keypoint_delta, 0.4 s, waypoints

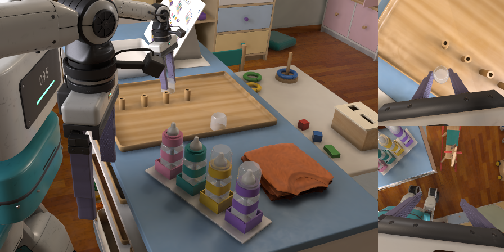R -118 437 546, 0 100 0, -6 0 -100, 128. L -39 722 1487, 15 99 -7, -43 0 -90, 50. Base. Camera 760, 3 52 85, 100 -5 0

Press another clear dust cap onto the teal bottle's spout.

L502349470503500504499500495 B500500500
